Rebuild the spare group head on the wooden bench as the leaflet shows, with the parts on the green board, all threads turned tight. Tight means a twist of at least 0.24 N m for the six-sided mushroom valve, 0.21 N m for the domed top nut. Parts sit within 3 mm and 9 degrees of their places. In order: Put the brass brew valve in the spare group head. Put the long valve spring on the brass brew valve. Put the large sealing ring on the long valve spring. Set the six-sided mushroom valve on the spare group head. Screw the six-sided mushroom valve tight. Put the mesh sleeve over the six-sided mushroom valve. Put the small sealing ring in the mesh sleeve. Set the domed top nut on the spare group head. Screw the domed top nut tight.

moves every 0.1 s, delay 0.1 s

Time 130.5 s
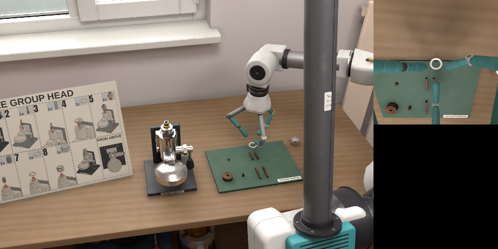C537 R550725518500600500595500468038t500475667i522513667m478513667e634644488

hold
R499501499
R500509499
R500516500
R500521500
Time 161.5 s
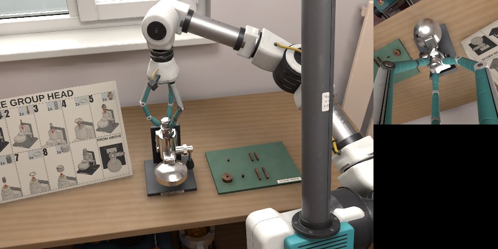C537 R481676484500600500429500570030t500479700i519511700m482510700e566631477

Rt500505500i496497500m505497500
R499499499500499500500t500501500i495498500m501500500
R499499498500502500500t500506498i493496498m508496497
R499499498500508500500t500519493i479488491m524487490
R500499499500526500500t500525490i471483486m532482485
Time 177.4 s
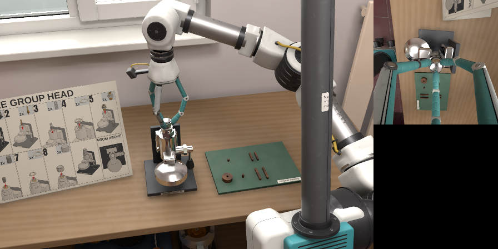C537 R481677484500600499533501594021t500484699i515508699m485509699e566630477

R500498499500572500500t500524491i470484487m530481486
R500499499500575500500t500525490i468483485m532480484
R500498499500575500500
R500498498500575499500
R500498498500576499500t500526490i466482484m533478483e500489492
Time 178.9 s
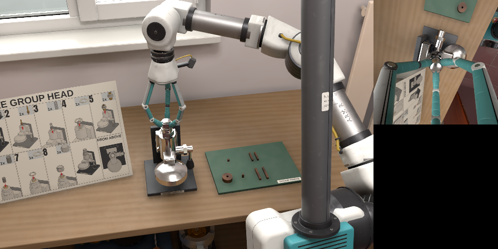C537 R481677485500600500481500402020t500484698i515508699m486509699e569617469

R499498498500553500500
hold
Ri458482479m536473479
Ri457484479m534471479
hold
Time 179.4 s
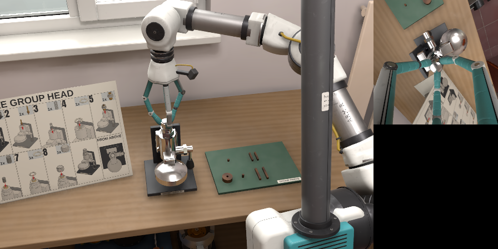C537 R481677485500600500425500434020t500484698i517506699m488511699e569614466

hold
R499498497500518500500i456485479m533470480
R499498497500532500500
R499498497500532500500i455486479m532469479
R499498497500521500500
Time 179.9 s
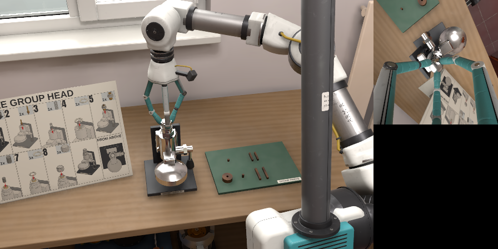C537 R481677485500600500416500445020t500484699i517506699m488511699e569613466

Ri454488479m531467480
hold
Ri453490478m530465479
hold
Rt501524491i467487486m526478486
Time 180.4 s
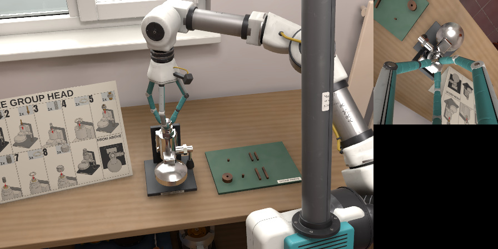C537 R481677485500600500408500461021t500484699i517505699m489511699e569613465

R499498497t500508497i487497496m508490496
Rt500499500i500501500m499500500
Rt500499500i501501500m499500500
Rt500499500i501502500m498501500
Rt500499500i502502500
Rt500496500i504504500m494502500
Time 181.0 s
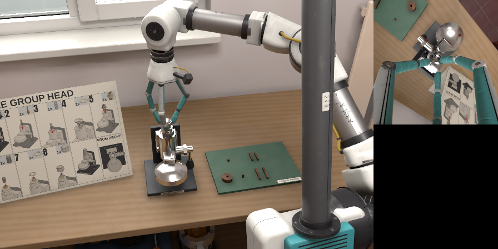C537 R481677484500600500408500462026t500480699i519506699m487513699e569613465

Rt500488500i508507500m488504500
Rt500483500i511510500m484505500
Rt500489500
hold
Rm498500500
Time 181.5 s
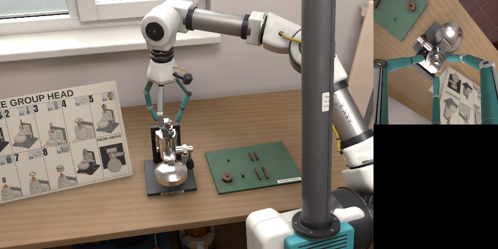C537 R481677484500600500408500462058t500463699i531516699m470518699e569613465

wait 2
R500498498
R500491498
R500483499501499500500
R503472504503497502500
R508465509506494504500i500501500
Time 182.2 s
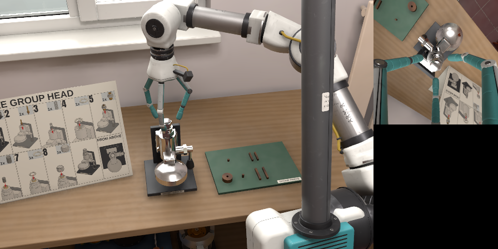C537 R481674484500600500408500461060t500463699i532517699m469518699e569612464

R514468516510490506500
R519476521513487508500
R522483525515484510500e548484505
R523487527516484511500
R523487527516483511500
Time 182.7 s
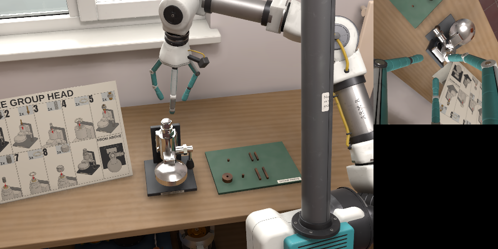C537 R487664493489598514415498447060t500463699i532518699m469518699e579606464

R523489526516484510500
R521490525515484510500
R518491522514486509500e546507512
R514492517511489507500e536511514
R510494512508492505500e526512513
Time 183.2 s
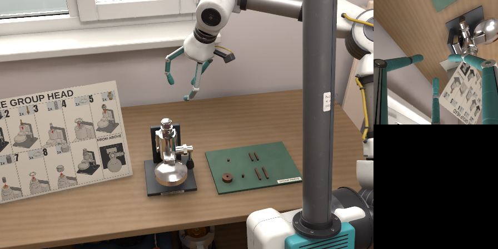C537 R494660504471591530428500430060t500463699i532518699m469518699e601604466

R505496507e515510510
hold
hold
hold
hold
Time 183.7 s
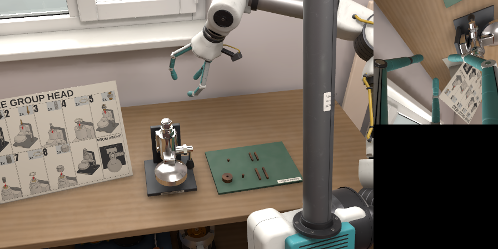C537 R496658507466588533432502427060t500463699i532518699m469518699e608607469

hold
hold
hold
hold
hold
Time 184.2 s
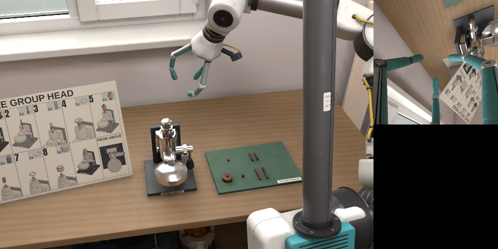C537 R496658507466588533432502427060t500463699i532518699m469518699e607607469

hold
hold
hold
hold
hold
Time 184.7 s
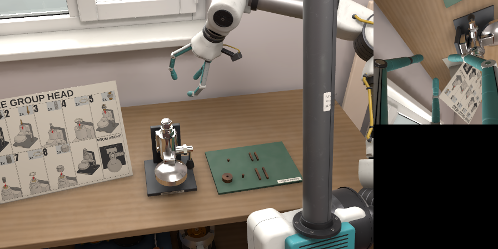C537 R496658507466588533432502427060t500463699i532518699m469518699e607607469

done
